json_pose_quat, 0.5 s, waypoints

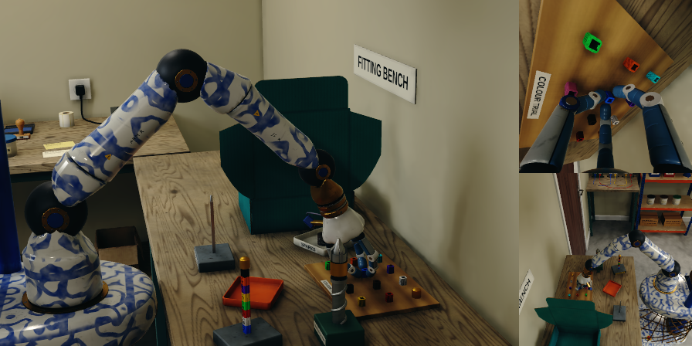R 656 34 877, 38 3 -92, 92 7 38, 17, tips 0 -8 147, 18 11 147, -18 11 147. Base. Camera 179 -1391 1554, 18 94 -30, 98 -19 -3
{"arm": {"position": [0.656, 0.034, 0.877], "rotation": [0.132, 0.667, 0.719, 0.143], "gripper": 0.017, "thumb": [0.000, -0.008, 0.147], "index": [0.018, 0.011, 0.147], "middle": [-0.018, 0.011, 0.147]}, "base": [0.000, 0.000, 0.000]}

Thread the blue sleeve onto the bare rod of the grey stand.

{"arm": {"gripper": 0.010, "index": [0.013, 0.007, 0.147], "middle": [-0.013, 0.008, 0.147]}}
